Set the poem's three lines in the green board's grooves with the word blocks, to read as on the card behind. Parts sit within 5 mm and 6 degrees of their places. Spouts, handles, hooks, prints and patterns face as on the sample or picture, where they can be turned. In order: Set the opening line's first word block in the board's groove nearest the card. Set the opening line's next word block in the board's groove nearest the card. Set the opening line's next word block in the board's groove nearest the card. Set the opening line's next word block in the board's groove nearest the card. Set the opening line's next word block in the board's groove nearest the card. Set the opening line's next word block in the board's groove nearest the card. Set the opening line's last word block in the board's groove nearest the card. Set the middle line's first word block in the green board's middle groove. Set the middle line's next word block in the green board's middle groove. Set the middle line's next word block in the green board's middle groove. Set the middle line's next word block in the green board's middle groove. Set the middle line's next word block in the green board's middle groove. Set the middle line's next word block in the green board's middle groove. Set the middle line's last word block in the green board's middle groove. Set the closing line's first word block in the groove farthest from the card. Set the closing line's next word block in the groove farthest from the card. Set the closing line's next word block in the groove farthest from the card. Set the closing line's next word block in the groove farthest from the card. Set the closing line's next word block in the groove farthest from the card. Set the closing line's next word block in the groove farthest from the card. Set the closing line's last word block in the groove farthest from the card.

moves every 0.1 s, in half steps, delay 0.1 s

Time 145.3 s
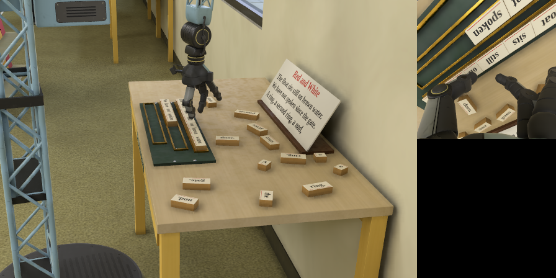C522 R494666731501600504531496595040t500467675i530624657m500530678r470624657e494481725

R588498453500408500500
R588500453500408500500
R586502456500410500500
R584502457502414499500
R580502459502416499500
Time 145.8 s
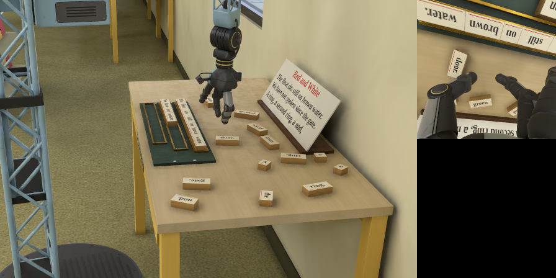C522 R514666720498600503458496591040t500467675i530624657m500530678r470624657e503482704

R580506459502416499500e530534370
R579510460500418500500e525546378
R578512463500420500500e520552389
R575514462502422499500
R573514463502424499500
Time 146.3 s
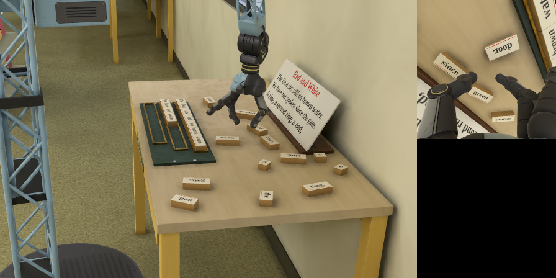C522 R535667709495600501408495538040t500467675i530624657m500530678r470624657e510492671

R571514464502426499500
R563510469499432498500
R552508474499444498500
R534504484501462497500
R519504492502480499500
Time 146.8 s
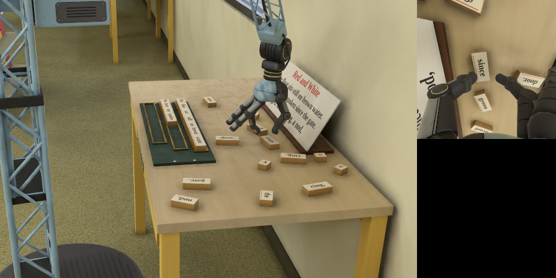C522 R553670700495600498404495474040t500467675i530624657m500530678r470624657e512507651

R505502497
hold
hold
R500508500499496498500t500496500m500504500
R499518498499494498500
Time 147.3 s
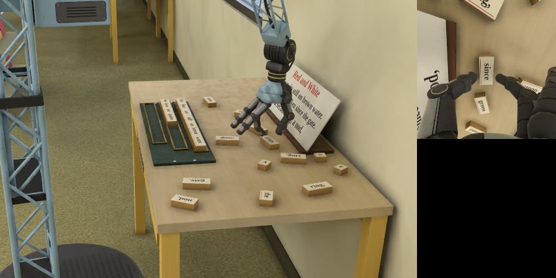C522 R554671699496600499405496469040t500467675i530624657m500530678r470624657e512508651

R497528499500494500500
R497532499500496500500
R497528499
R500520500
hold
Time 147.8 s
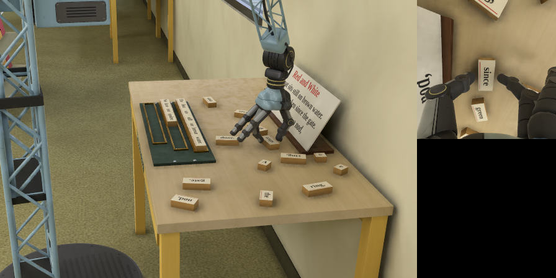C522 R554677699496600498406496465047t500464675i530624657m500534678r470624657e513512652

hold
R500500500
R498500501500498500500
hold
hold
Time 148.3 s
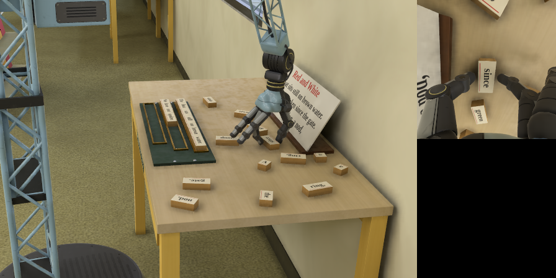C522 R554678699496600498407496464047t500464675i530624657m500534678r470624657e513513652

R502500499t500501500m500499500
Rt500504500m500495500
hold
Rt500504500m500495500
Rt500504500m500496500
Rt500504500m500496500
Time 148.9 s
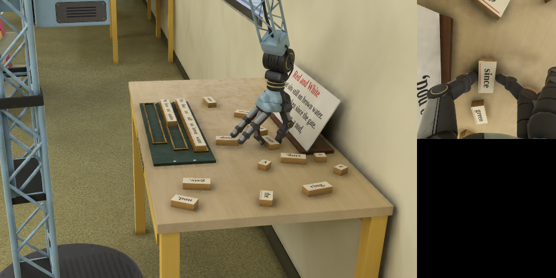C522 R554678699496600498407496464038t500468675i530624657m500529678r470624657e513513652

Rt500504500m500496500
Rt500504500m500499500
Rt500502500i500499501m500496499
Rt500504499i500495505m500491497r500496504
Rt500507498i500493506m500486496r500493506
R498494501i500492507m500487496r500493506
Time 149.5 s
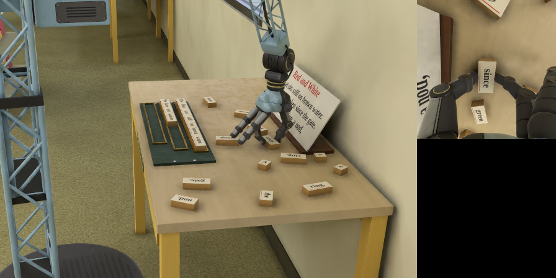C522 R554678699496600498407496464032t500471676i530620661m500525678r470621660e513513652

R498486501500502500500t500509497i500491507m500487496r500492506
R496476500500506500500i500493505r500492506
R489470501500512500500i500494504r500492506
R476468506500526500500t500508498r500492505
R461470512500544500500i500496503r500494504
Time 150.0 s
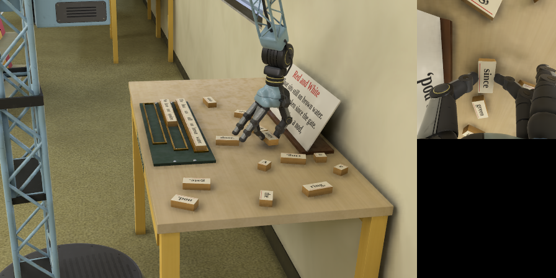C522 R551673700496600499404496473031t500471675i530609669m500525678r470609669e512507653

R447478515500562500500i500495503e494448535
R436488516500572500500i500496502r500495503
R430494517499578503500i500499500r500497502
R431494519499578503500i500498501
R429494520501580502500i500496502r500499500
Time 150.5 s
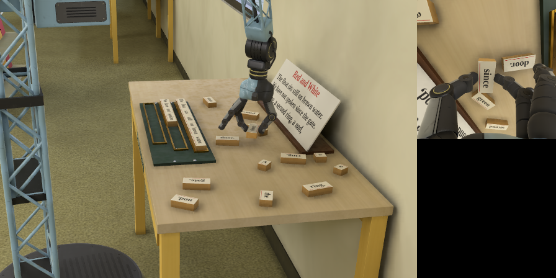C522 R537670704496600501404496528031t500471676i530605672m500525677r470604673e511496664

R425496520500584500500
R423496521498586501500i500496502
R421496522498588501500i500496502r500497501
R420496520499588503500r500496502
R420496520499590503500i500497501r500495502
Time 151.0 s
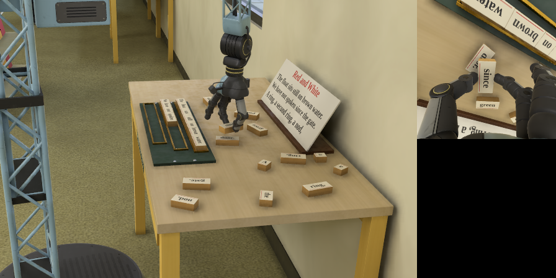C522 R516668710498600504457496590031t500471676i530598675m500525677r470600674e506485696

R420496520498590501500r500495502
R419498523498590501500
R419498523498588501500i500498501r500498501
R420498520500588500500
R420498520500590500500
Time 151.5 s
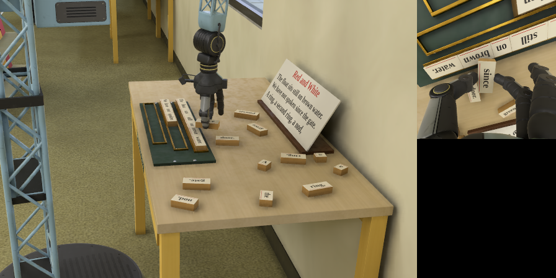C522 R498668715501600504528496596031t500471676i530596676m500525677r470595676e500483713

R419500523500590500500
R419502523500588500500e494512523
R423502521500586500500
R430502517500578500500
R442500515501564502500
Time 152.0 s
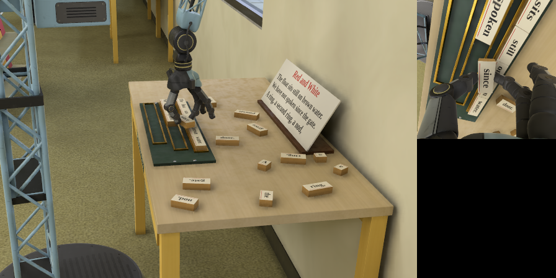C522 R476668720504600502591496542031t500471676i530595677m500525677r470595676e498486722

R457500514501546502500
R477500508500528500500
R488500504500512500500
R496500502
R501500497501500502500
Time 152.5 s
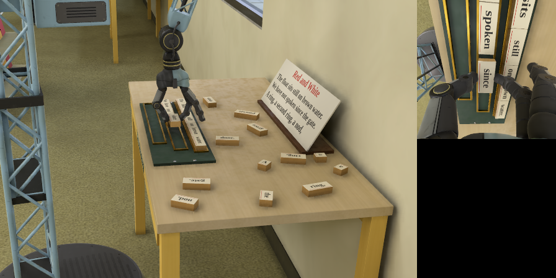C522 R470668722504600501598496519031t500471676i530595677m500525677r470595676e499488722

R501500497
R500500500500500500500
R501502502
R499510503
R499516503
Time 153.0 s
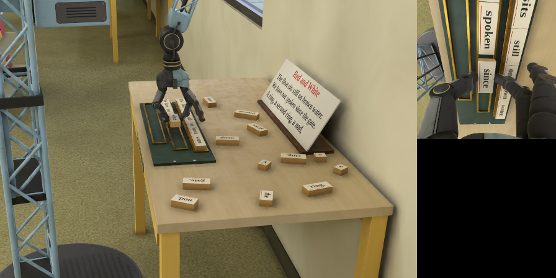C522 R470669722504600501598496519031t500471676i530595677m500525677r470595676e499489721

R497520504501502502500
R498520505
R498520505502500499500
R500518504
R500516504
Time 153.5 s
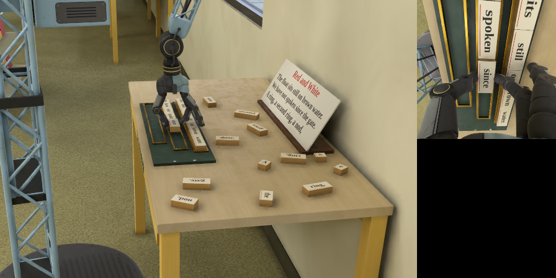C522 R470674724504600502598496518031t500471676i530595677m500525677r470595676e501495722

R501512502
R500510500
R500506500
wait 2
Rt500507498m500490498
Rt500503499m500496499
Rt500499500m500501500
R500502500
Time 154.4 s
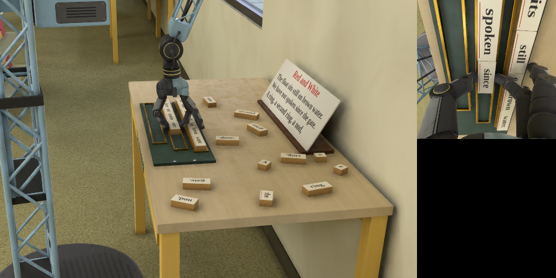C522 R470676724504600502598496518033t500470675i530595677m500526678r470595676e501497722

R500502500t500499500
Rt500499500m500501500
Rt500498500
Rt500498500m500502500
Rt500498500
R500494500t500499500
R500488500t500501500m500502500
R502478499t500501500i500506497m500502500r500505497
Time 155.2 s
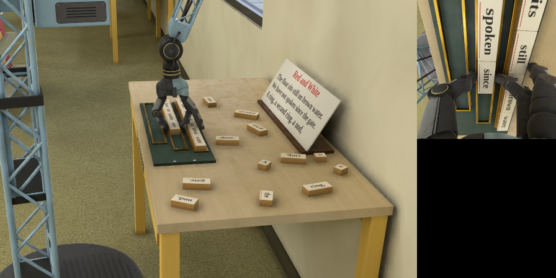C522 R470676724504600502598496518038t500467676i530595677m500528678r470595676e501496722

R502470495i500517491r500516491
R508466482498502501500i500520488r500517491
R518470465t500499500i500519487r500516490
R535478438500504500500i500513490r500514490
R550484412500508500500i500510492r500512491
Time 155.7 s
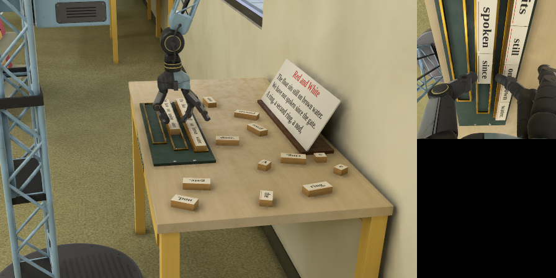C522 R472669719504600501598496517039t500468676i530616664m500530678r470614666e501487715

R563490389500510500500r500508493
R569492379500508500500
R571494374500508500500r500502498
R570494372500510500500i500501499
R572496373500510500500
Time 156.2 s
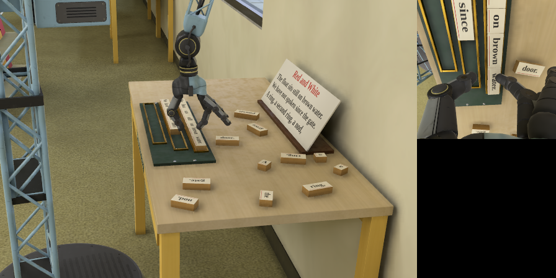C522 R489666690504600501599496510039t500467676i530624658m500530678r470624657e507483683

R572496373500510500500
R572498373499510498500
R571500374499510498500
R571500374500510500500
R572502373500510500500
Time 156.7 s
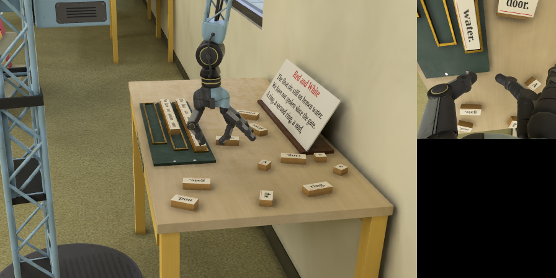C522 R507666658504600501600496501039t500467676i530625657m500530678r470625657e504481653

R572504373499510498500
R571508374497510499500
R571512374497510499500
R571514374499510498500
R570514376499510498500
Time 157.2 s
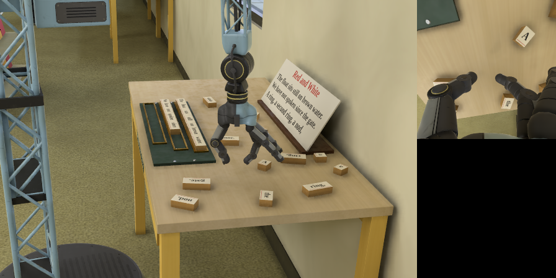C522 R525668625504600499600496492039t500467676i530625657m500530678r470625657e500486630

R567514380499508498500
R557512399499506498500
R545508419499506498500
R528504451
R516502475499502498500
